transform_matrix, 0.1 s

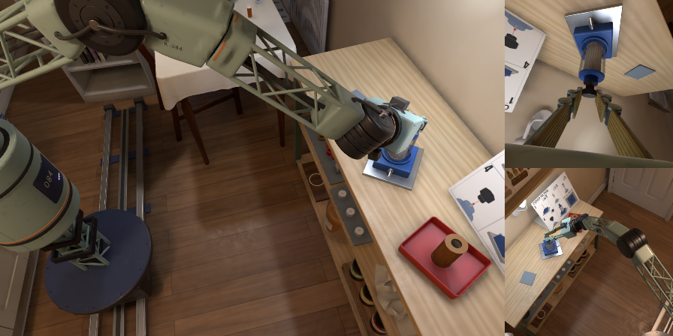R 1208 -185 211, 69 45 -56, -55 84 0, 36. Camera 729 -718 887, 4 59 -81, 97 -21 -11
matrix: -0.471 -0.550 0.690 1.208 -0.311 0.835 0.453 -0.185 -0.825 -0.001 -0.565 0.211; gripper: 0.036

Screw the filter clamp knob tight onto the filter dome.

matrix: -0.479 -0.528 0.701 1.208 -0.299 0.849 0.435 -0.185 -0.825 -0.001 -0.565 0.208; gripper: 0.000
